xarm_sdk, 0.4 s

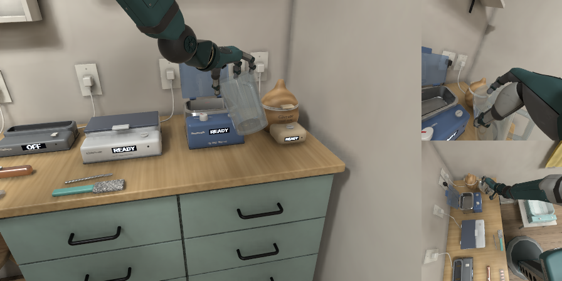R 623 482 1004, 24 48 -84, 86 30 41, 74, tips 15 0 126, 21 69 126, 3 108 125. Camera 455 -226 1198, 13 88 -46, 99 -17 -4
arm.set_servo_cartesian([623.2, 481.9, 1003.6, 153.8, -19.7, 118.8])
arm.set_gripper_position(653)
arm.move_thumb(15.2, -0.2, 125.7)
arm.move_index(20.6, 68.6, 125.6)
arm.move_middle(2.9, 108.5, 124.9)

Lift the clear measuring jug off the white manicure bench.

arm.set_servo_cartesian([617.3, 446.8, 963.1, 161.4, -31.6, 106.5])
arm.set_gripper_position(520)
arm.move_thumb(12.7, 28.0, 126.3)
arm.move_middle(4.7, 72.8, 124.6)
